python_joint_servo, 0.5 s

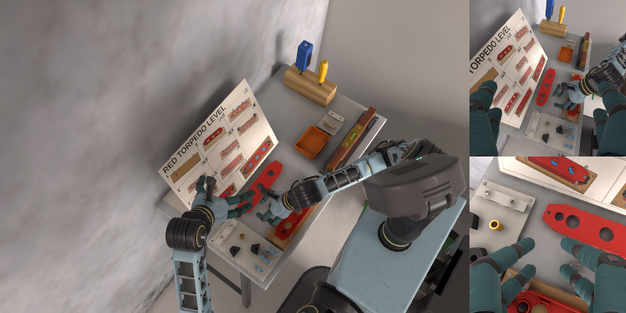R joints 14 32 -58 123 8 -77 134, 391 -49 864, 48 20 -86, 38 -93 0, 29, tips 19 -22 131, 19 23 131, -19 23 131, -19 -23 131. L joints 40 37 -17 122 -91 91 -102, 435 82 1181, 17 -76 -63, -96 -28 9, 112, tips 19 66 131, 19 -66 131, -19 -66 131, -19 66 131. Torso joints 769. Base. Camera 115 412 2204, 31 -37 -88, -80 -60 -3
right.servo_j([0.246, 0.564, -1.015, 2.139, 0.143, -1.348, 2.330])
right.gripper.move(0.029)
right.move_thumb(0.019, -0.022, 0.131)
right.move_index(0.019, 0.023, 0.131)
right.move_middle(-0.019, 0.023, 0.131)
right.move_ring(-0.019, -0.023, 0.131)
left.servo_j([0.705, 0.638, -0.289, 2.124, -1.591, 1.580, -1.788])
left.gripper.move(0.112)
left.move_thumb(0.019, 0.066, 0.131)
left.move_index(0.019, -0.066, 0.131)
left.move_middle(-0.019, -0.066, 0.131)
left.move_ring(-0.019, 0.066, 0.131)
torso.move(0.769)
base.move(0.000, 0.000, 0.000)

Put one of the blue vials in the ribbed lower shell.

right.servo_j([0.220, 0.099, -1.225, 1.932, -0.234, -1.651, 2.620])
right.gripper.move(0.028)
